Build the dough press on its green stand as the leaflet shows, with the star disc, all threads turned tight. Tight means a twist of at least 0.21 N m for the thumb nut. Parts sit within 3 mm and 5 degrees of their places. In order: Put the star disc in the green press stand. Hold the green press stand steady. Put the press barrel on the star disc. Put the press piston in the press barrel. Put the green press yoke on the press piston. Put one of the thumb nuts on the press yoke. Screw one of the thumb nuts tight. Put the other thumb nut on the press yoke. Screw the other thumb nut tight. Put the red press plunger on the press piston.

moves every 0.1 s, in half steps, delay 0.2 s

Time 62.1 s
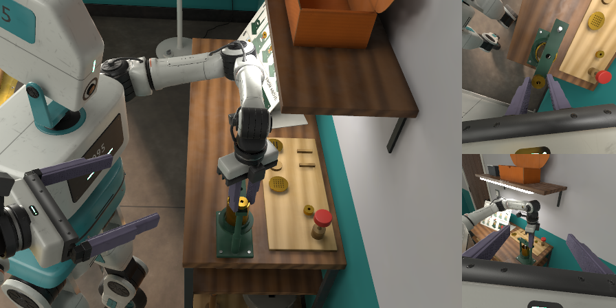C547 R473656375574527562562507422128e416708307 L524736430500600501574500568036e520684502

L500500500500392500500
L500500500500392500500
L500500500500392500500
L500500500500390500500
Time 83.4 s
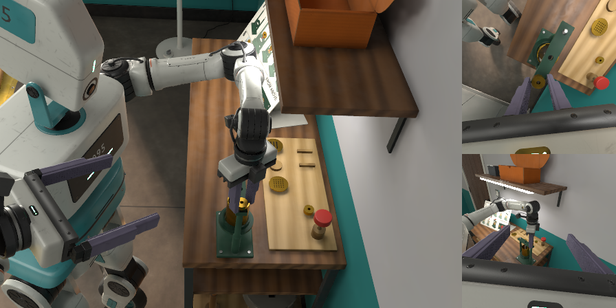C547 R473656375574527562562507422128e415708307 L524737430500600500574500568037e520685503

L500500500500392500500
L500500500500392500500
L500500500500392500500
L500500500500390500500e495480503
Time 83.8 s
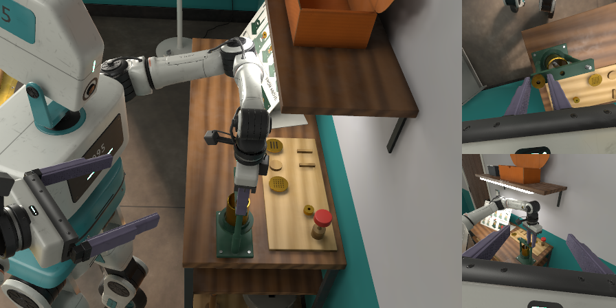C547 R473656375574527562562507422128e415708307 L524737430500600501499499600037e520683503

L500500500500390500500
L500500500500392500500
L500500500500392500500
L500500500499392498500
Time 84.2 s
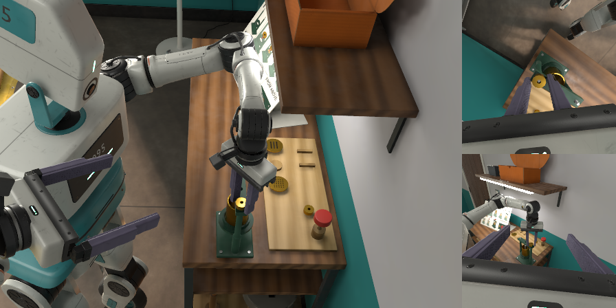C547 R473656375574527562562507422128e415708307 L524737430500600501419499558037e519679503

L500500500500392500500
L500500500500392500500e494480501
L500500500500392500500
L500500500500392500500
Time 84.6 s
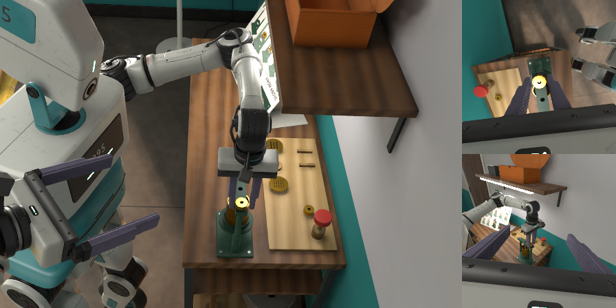C547 R473656375574527562562507422128e415708307 L524737430499600500401500489037e518677504

L500500500502390499500
L499500498502390499500
L499500498500392500500e491478500
L500500500500392500500
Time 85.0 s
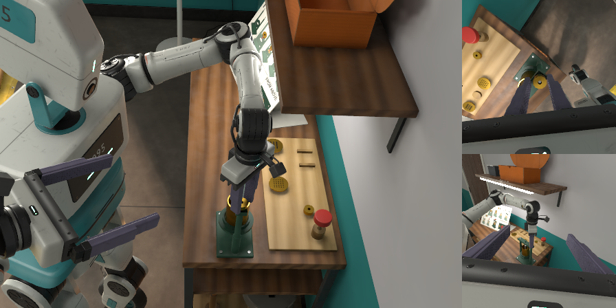C547 R473656375574527562562507422128e415708307 L524737430500600500442500419037e517673504

L501500502500392500500
L500500500500392500500
L500500500502392499500
L500500500502392499500e488474495
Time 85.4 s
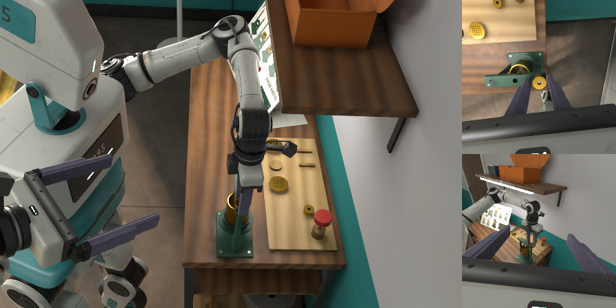C547 R473656375574527562562507422128e415708307 L524737430499600500531500405037e514668504

L500500500500400500500
L500500500500438500500
L500500500500478500500
L500500500
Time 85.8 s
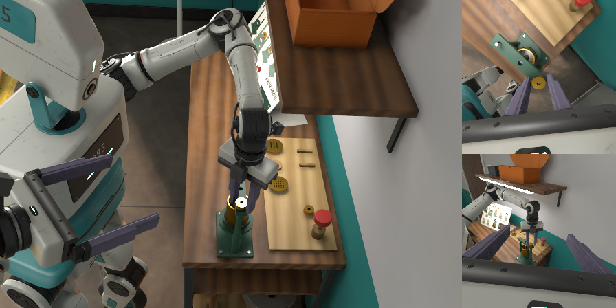C547 R473656375574527562562507422128e415708307 L524737429499600500588501453037e512664503

L500500500500502500463
hold
hold
hold
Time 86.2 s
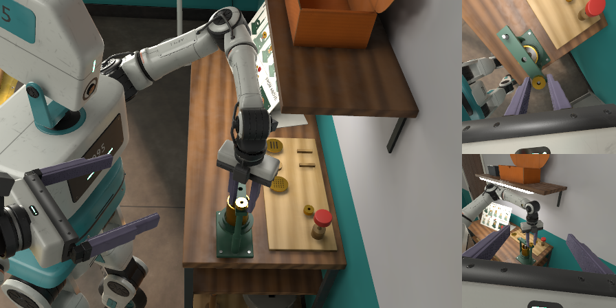C547 R473656375574527562562507422128e415708307 L524737429500600500590501457037e512664503

hold
hold
L500500500500506500500
L500500500500544500500
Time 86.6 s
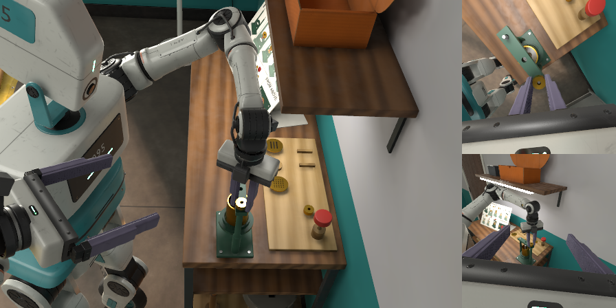C547 R473656375574527562562507422128e415708307 L524737430499600500590501456027e512664503

L500500500500584500500
L500500500500600500500
L500500500500604500500
L500500500498604501500
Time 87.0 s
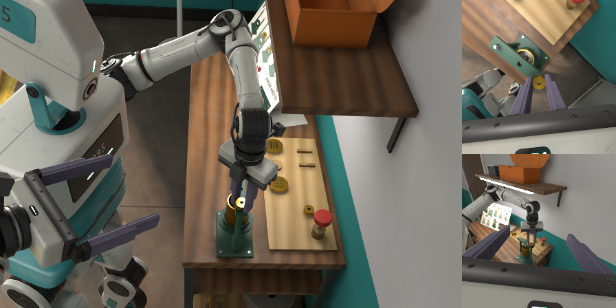C547 R473656375574527562562507422128e415708307 L524737430500600501571501429027e514666503

L500500500498604501500e505514502
L500500500500604500500
L498500501500604500500
L499500503500604500500
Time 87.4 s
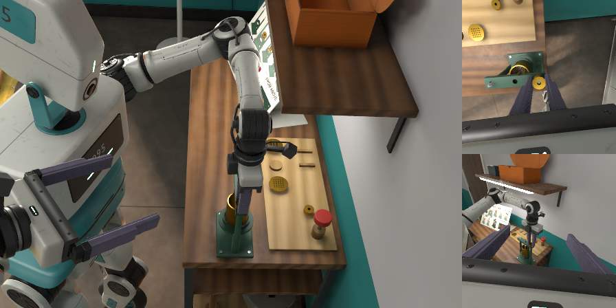C547 R473657375574527562562507422128e415708307 L524737429500600501488501401027e516671504

L499500503500604500500
L499500503498604501500
L499500503498606501500e504512503
L500500504501606502500
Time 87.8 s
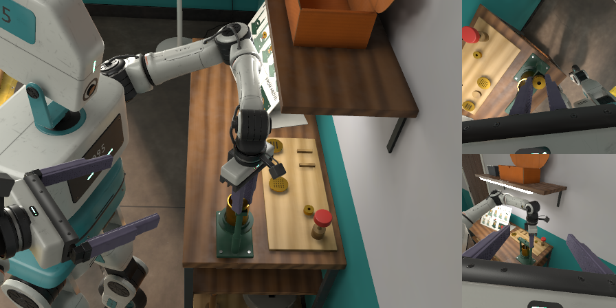C547 R473657375574527562562507422128e415708307 L524737429500600500421500439027e517675504

L502500504501604502500
L502500504500604500500
L502500504500604500500
L502500504500604500500e504510498
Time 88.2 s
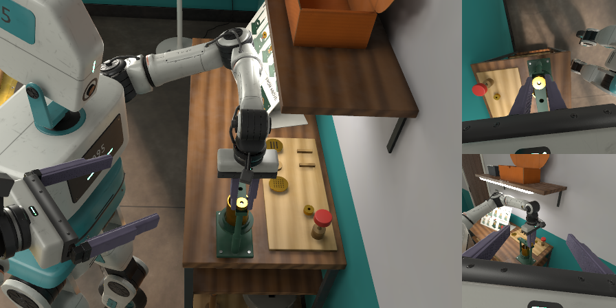C547 R473657375574527562562507422128e416708307 L524737429500600500400500506027e518678504

L502500504500604500500
L504500503500604500500
L504500503500600500500
L504500503500580500500
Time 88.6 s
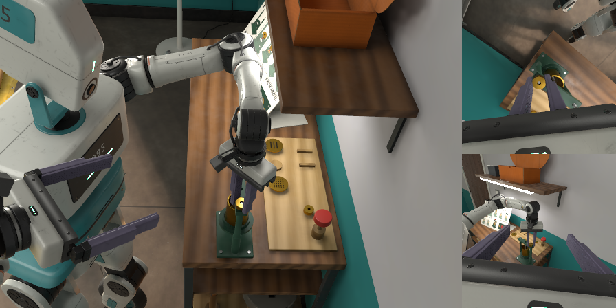C547 R473656375574527562562507422128e415708307 L524737429500600500435500576027e519681503

L504500503500560500500
L504500503500554500500e499498503
L504500503500548500500
L504500503502530499500
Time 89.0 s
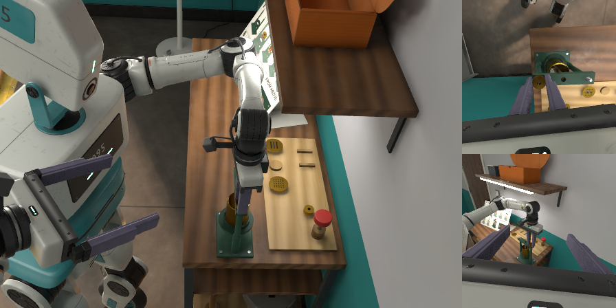C547 R473656375574527562562507422128e415708307 L524737429499600500492500600027e520683503

L503500501
hold
L501500502499502498500
hold
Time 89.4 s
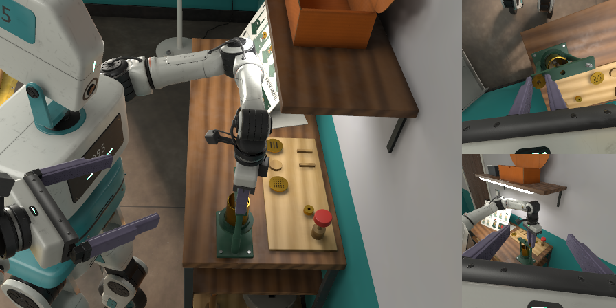C547 R473656375574527562562507422128e415708307 L524737429499600500514500599028e520683503

hold
L501500502500514500500
L501500502500526500500
L501500502500520500500
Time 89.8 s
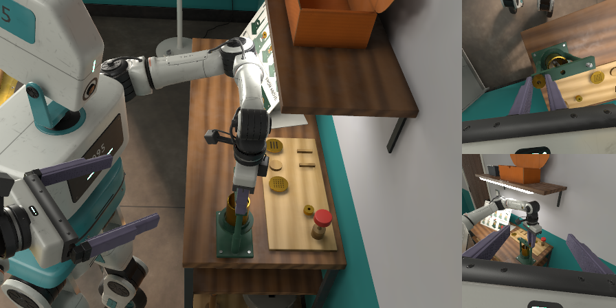C547 R473656375574527562562507422128e415708307 L524737429500600500515500599028e520683503

hold
hold
L499500503503548501500
L499502503503594501500
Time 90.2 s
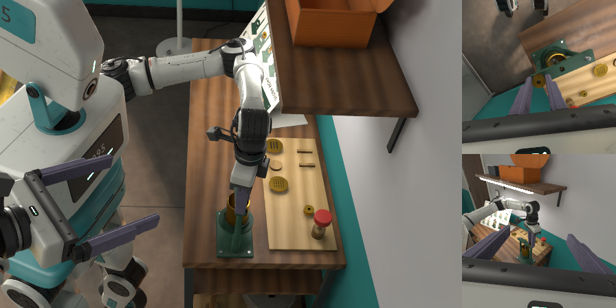C547 R473657375574527562562507422128e415708307 L525737429500600500527500596029e520684503

L499502503500608500500
L499502503500604500500
L501502502500578500500
L501502502500548500500
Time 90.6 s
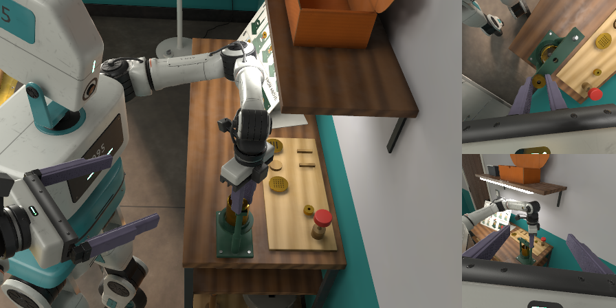C547 R473656375574527562562507422128e415708307 L524737429500600500574500568028e520686502

L501502502500522500500
hold
L503502501500502500500
hold
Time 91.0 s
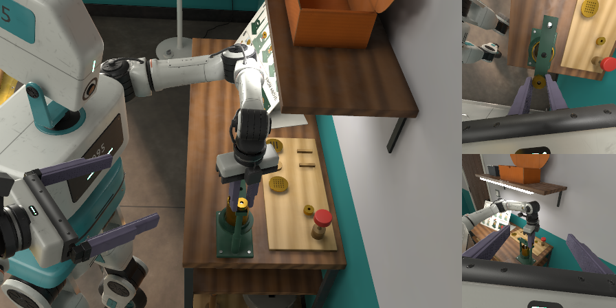C547 R473656375574527562562507422128e415708307 L524737429500600500594500533029e521687502

hold
L503502501500500500513
hold
hold
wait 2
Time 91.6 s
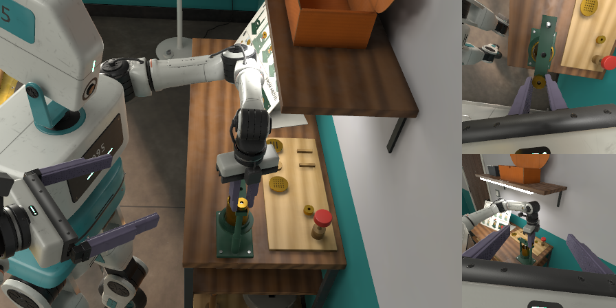C547 R473656375574527562562507422128e415708307 L524737429499600500595501532029e521688502

hold
hold
hold
hold
L498500501502452499500e497484499
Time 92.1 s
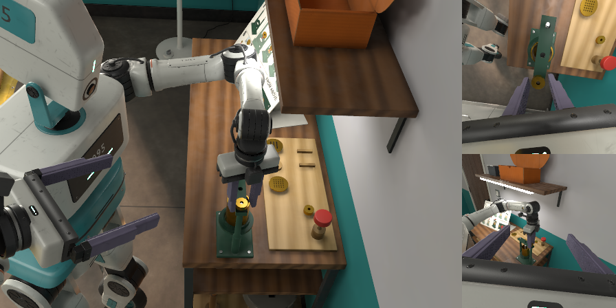C547 R473656375574527562562507422128e415708307 L525737429499600500595500532042e521688502

L498500501502406499500
L500498500500394500500
L502500499500392500500
L502500499500390500500
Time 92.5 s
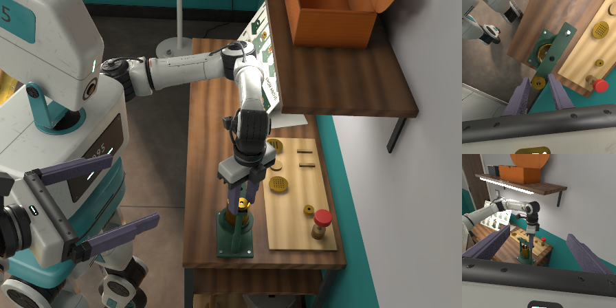C547 R473656375574527562562507422128e415708307 L524737430500600501571500570042e520685503

L500500500500392500500
L498500501500392500500e496484505
L498496501500398500500
L495476507500434500500
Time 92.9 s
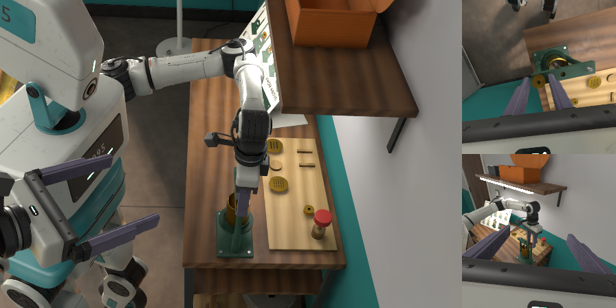C547 R473656375574527562562507422128e415708307 L524737430499600501495499600042e520684503

L484456517500470500500
L467446537499476498500
L454446555500468500504
L454454564501464502500
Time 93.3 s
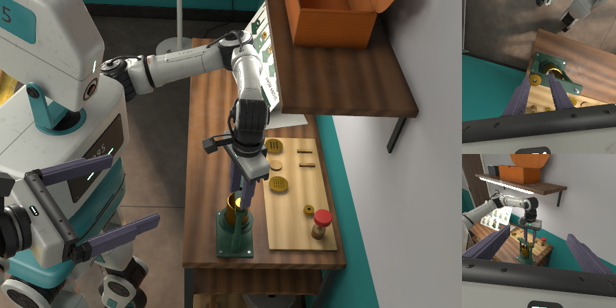C547 R473657375574527562562507422128e416708307 L521729434500600500450500587042e518678507

L464466566501464502500
L482486565500462500500
L501504563500462500500e477502561
L517520559501464502500
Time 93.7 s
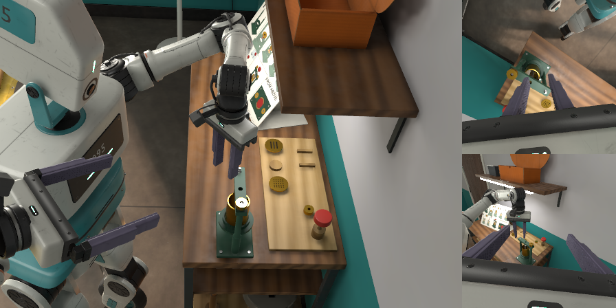C547 R473656375574527562562507422128e416709307 L513722448500600500427501569046e513675521

L527530556501464502500
L537542555501464502500
L548550554502464499500
L557554549502462499500
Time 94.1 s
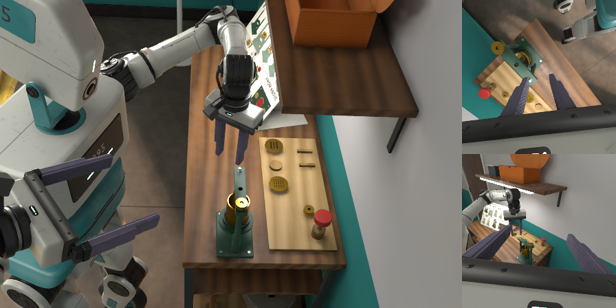C547 R473656375574527562562507422128e415709307 L517727460500600500413500549046e510678531

L562556542500462500500
L565558530500464500500
L568558519502464499500
L572554508501464497500
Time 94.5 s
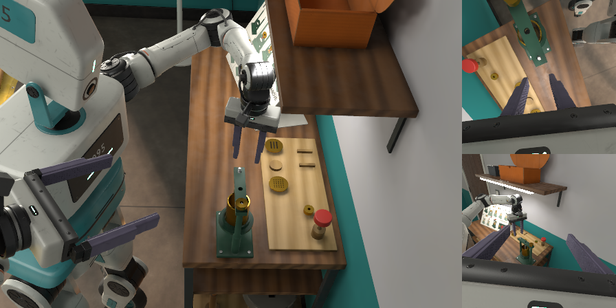C547 R473656375574527562562507422128e415708307 L530739470499600500402499521046e506686539

L572554501501464497500e516508478
L577554492499462498500
L581554483499462498500
L583556478501464497500
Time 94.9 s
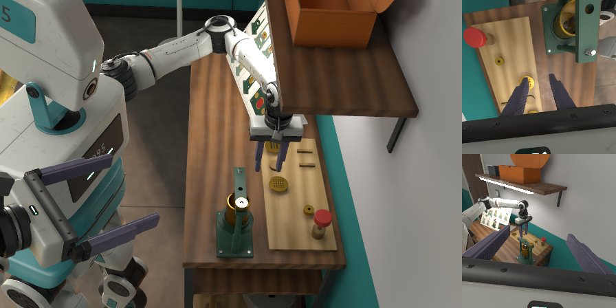C547 R473656375574527562562507422128e415708307 L548753471499600500401499489046e510690535

L585556472501464497500
L586556470499464498500
L582556471499466498500
L564556476498472496500
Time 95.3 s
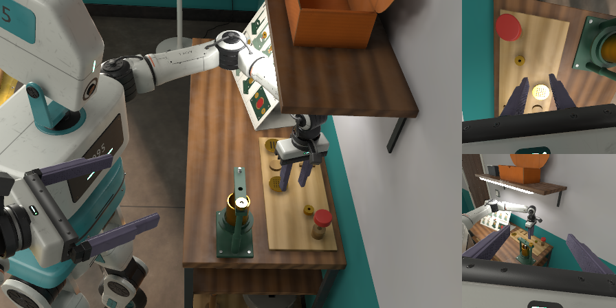C547 R473656375574527562562507422128e415708307 L565765467499600501407499464046e515693525

L543550483498482496500
L522530491
L506508495501498497500
hold
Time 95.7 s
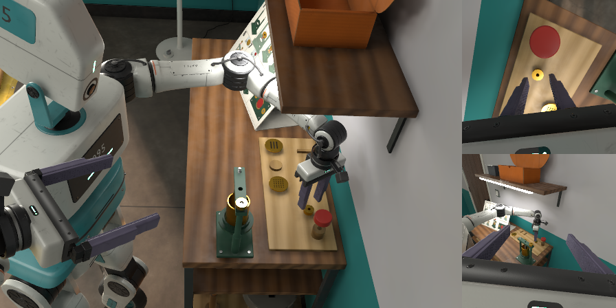C547 R473656375574527562562507422128e415708307 L577776463499600500415499448046e520700512

hold
L500522500500498500500
L502542499498496501500
L502540499
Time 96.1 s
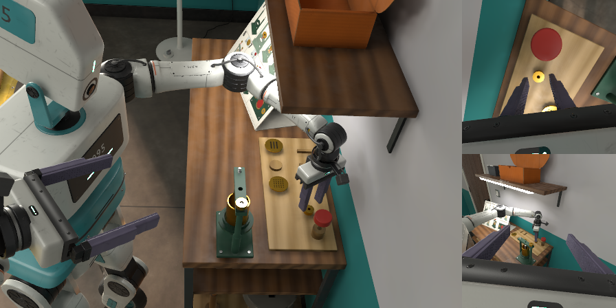C547 R473656375574527562562507422128e415708307 L577778463500600500415500447046e520701510

L502526499
L500512500
L500504500
hold
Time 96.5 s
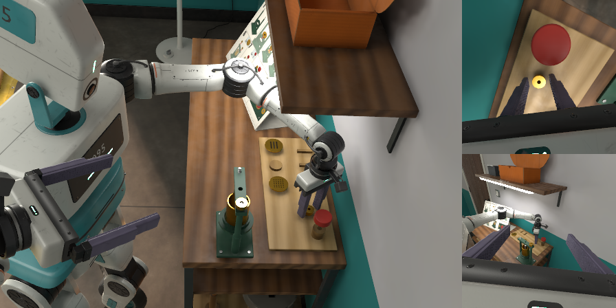C547 R473656375574527562562507422128e415708307 L577785463500600500416500446046e520704510

L500500500500500500460
L500500500500500500460
L500500500500500500460
hold
L499500498500500500462
hold
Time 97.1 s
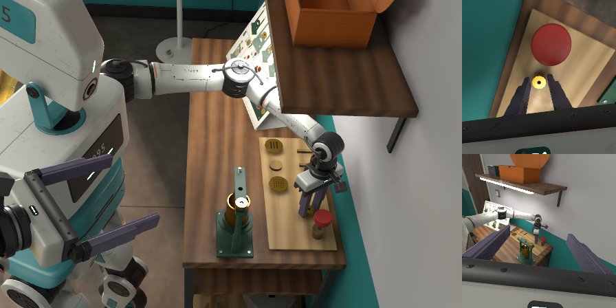C547 R473656375574527562562507422128e415708307 L578785463500600500416500446029e520704510

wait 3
L496474502
L491448505500498500500
L470440511500490500500
L442444519500484500500e484466560
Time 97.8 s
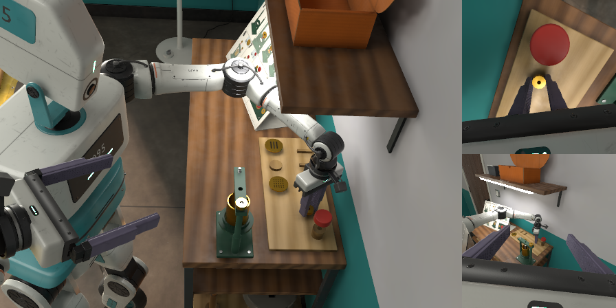C547 R473657375574527562562507422128e415708307 L577781463500600500416500446029e520701512

L426446527500480500500e476462571
L418448529501478502500
L416448530499478503500
L415448528499478503500
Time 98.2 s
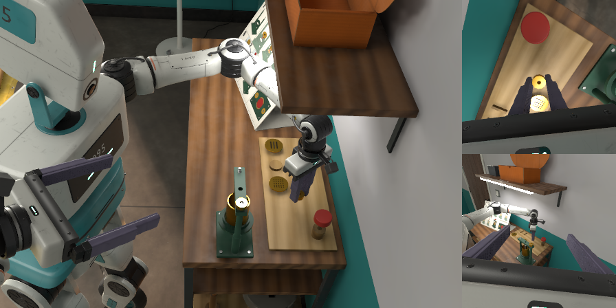C547 R473656375574527562562507422128e416709307 L566770466501600500422501437029e516695523

L414448526502476504500
L414446521502476504500
L416446516501474502500
L416446512501472502500
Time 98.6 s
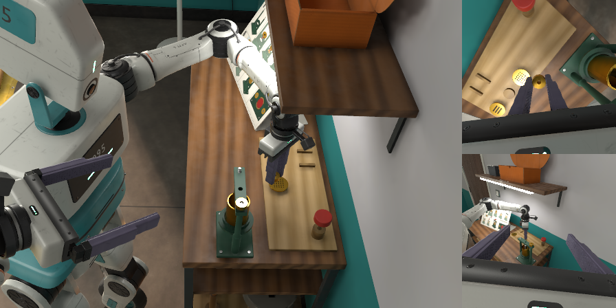C547 R473656375574527562562507422128e416708307 L545757473501600500436500423029e507691540

L414444504499470503500
L415444496499470503500
L423446490501468502500e491474505
L435448482501466502500
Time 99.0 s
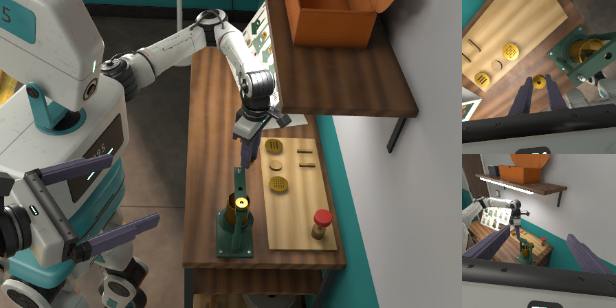C547 R473656375574527562562507422128e416708307 L526745475501600500454500411029e502688546

L456454471499464503500
L483462457499464503500
L519474445499466503500
L547484438501468502500
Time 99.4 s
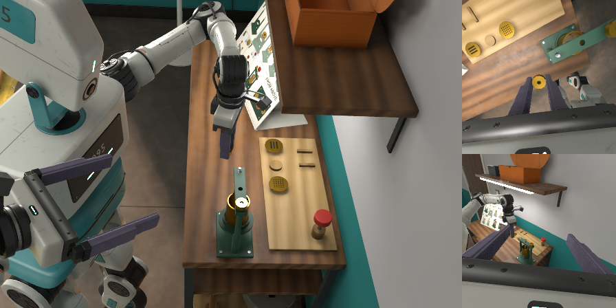C547 R473656375574527562562507422128e415708307 L514734470501600500479500402029e504682541

L547496451500474500500
L533506467499484498500
L517506485
L504502495499498498500
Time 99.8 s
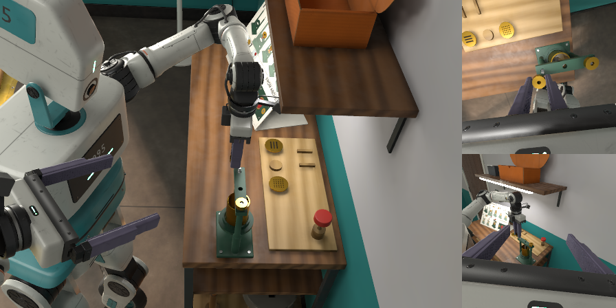C547 R473657375574527562562507422128e415708307 L522732458499600500500500400029e510678530

hold
hold
L501504502
L501510502
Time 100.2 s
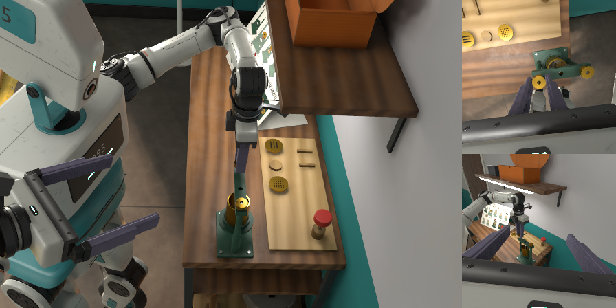C547 R473656375574527562562507422128e415708307 L523732457500600500502500400029e510678530

L500512500
L500512500
L500512500
L500510500e499500503
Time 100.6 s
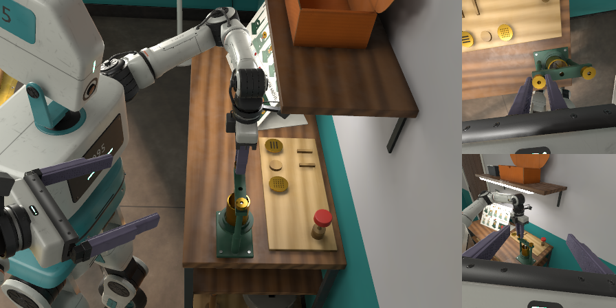C547 R473656375574527562562507422128e415708307 L524734457500600500502500400029e510679530

L501506502e497496504
hold
hold
L501502502500542500500
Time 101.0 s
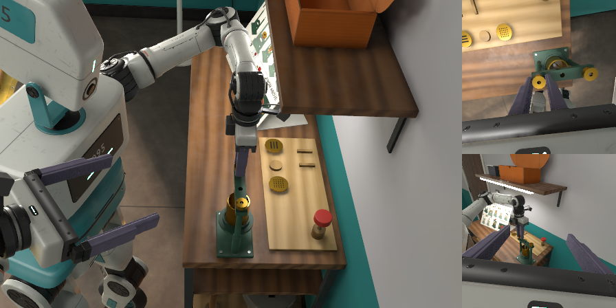C547 R473656375574527562562507422128e415708307 L524736457500600500502500400029e510679531

L501502502500586500500
L501502502500600500500
L501502502500600500500e503510501
L501502502500600500500
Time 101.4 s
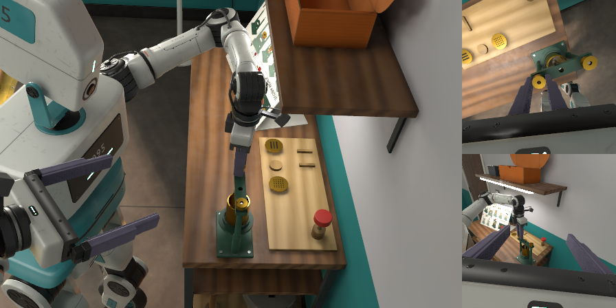C547 R473657375574527562562507422128e415708307 L524736457500600500462500408029e511681530

L501502502500600500500
L501502502500600500500e501506502
L501502502500600500500
L501502502500600500500
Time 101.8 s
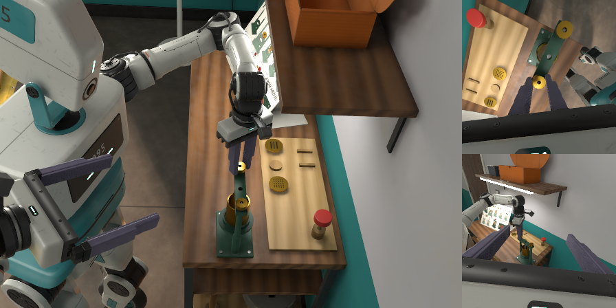C547 R473656375574527562562507422128e415708307 L523736457500600500412500452029e511683530

L501502502500600500500
L501502502500600500500
L501502502500600500500e501506502
L501500502500600500500
